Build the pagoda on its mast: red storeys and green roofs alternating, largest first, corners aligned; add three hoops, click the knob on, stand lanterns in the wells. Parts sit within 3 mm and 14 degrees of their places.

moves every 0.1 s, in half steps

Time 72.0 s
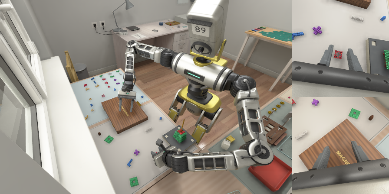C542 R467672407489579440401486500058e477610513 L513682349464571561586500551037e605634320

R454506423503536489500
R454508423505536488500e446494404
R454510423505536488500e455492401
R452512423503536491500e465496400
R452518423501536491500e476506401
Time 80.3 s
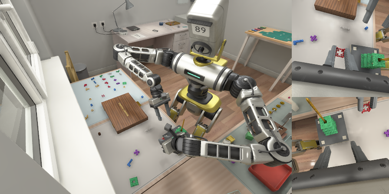C542 R525659387530585456418500443055e461596460 L522660355462571559585501553023e614626317

R404490546 L557416540502496499500
R404494546 L562422543502496499500
R405498545 L567428545502498499500
R416506540 L572442548500498500500
R431512533 L573458550500496500500
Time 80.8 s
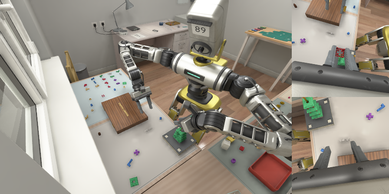C542 R500658399530585456418500443055e465602491 L541641367460571558582501557023e630617317

R453514524 L557480540e554480510
R471512514 L538498526
R487508504 L519504513
R496502501
hold
hold
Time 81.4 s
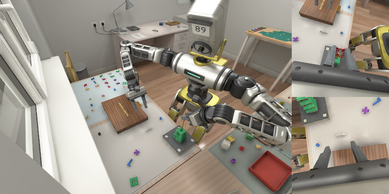C542 R494660402530585456418500443055e467604496 L548640372459571558582500557023e638614319

L497510499
L497524499
L500542500
L500558500
L500574500
